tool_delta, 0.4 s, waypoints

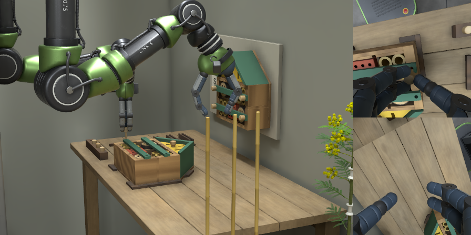R 95 294 1413, 0 100 0, -100 0 -5, 40, tips 0 -29 145, 12 28 146, -12 28 147. L -162 424 1779, 1 100 -9, -13 9 99, 3, tips 0 10 144, 12 -10 146, -12 -9 146. Base. Camera 555, 0 22 98, 100 1 0

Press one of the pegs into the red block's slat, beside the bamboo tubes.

R500500500500500500499t500500500i500500500m500500500 L500500505501499500497t500489495i500511496m500508497 B500500500
